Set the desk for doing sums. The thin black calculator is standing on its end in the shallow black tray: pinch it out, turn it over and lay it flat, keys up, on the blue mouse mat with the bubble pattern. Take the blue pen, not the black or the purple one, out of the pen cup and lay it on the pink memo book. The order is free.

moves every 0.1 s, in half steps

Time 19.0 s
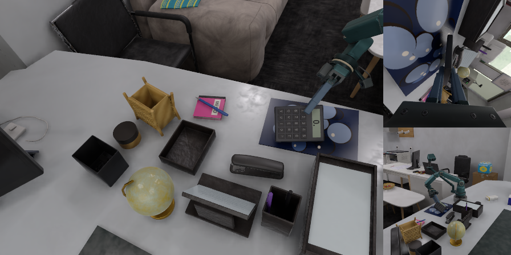C552 R554654371432545442495418443014

hold
hold
hold
R500500500500500500540
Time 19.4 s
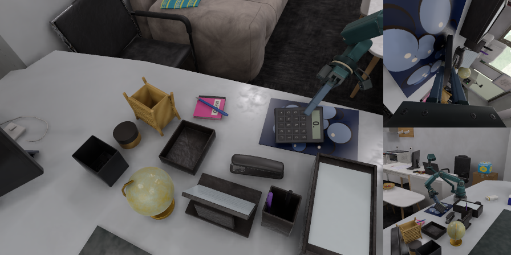C552 R554655371433545442495418443014

R500500500500500500540
R500500500500500500540
R500500500500500500515
hold
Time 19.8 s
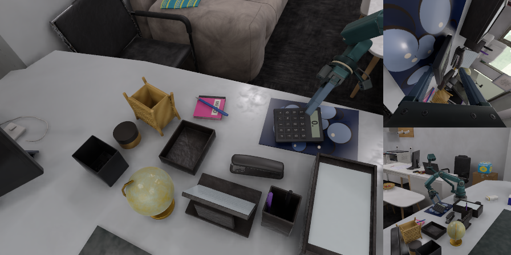C552 R554655371433545442495418443062

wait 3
R501502502
R508506506
R514512514
R521516522
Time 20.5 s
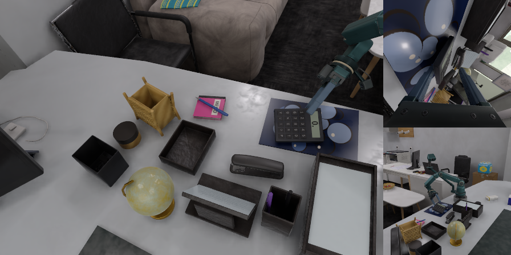C552 R556657373433545441495418443062

R522516526
R523512531
R525504534
R524488532
